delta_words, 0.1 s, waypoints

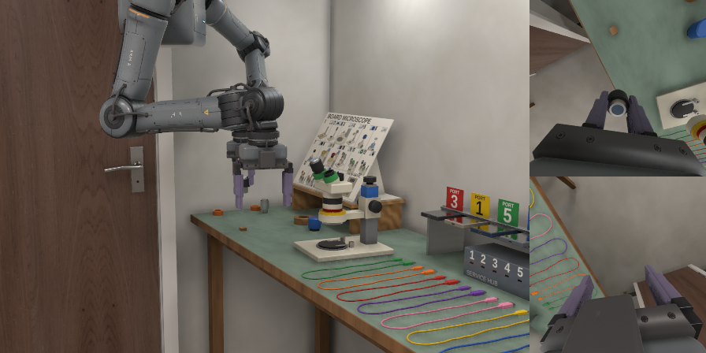R -4 280 1395, 0 100 0, -97 0 -23, 94. L -65 339 2008, 1 100 -1, 98 -1 -18, 35. Base. Camera 528, 0 16 99, 100 0 0

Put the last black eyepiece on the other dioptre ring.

R right 0 L right 31 up 29 near 44 tipaway 2 cw 12 tipright 3 close 34 B500500500
